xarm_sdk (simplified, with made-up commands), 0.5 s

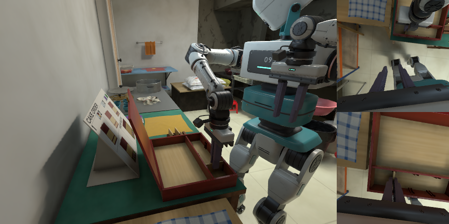R 446 46 823, 0 0 -100, -26 -97 0, 5. L 270 160 1029, 0 0 -100, 0 -100 0, 40. Base. Camera 844 429 1260, -43 -82 -38, -88 48 -2
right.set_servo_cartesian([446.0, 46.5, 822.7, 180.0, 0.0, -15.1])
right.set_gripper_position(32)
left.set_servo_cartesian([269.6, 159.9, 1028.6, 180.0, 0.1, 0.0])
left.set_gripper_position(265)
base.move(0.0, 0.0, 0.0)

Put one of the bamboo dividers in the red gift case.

right.set_servo_cartesian([446.9, 46.1, 821.7, 179.9, 0.1, -15.0])
right.set_gripper_position(138)
left.set_servo_cartesian([269.9, 160.0, 1028.5, 180.0, 0.1, 0.0])
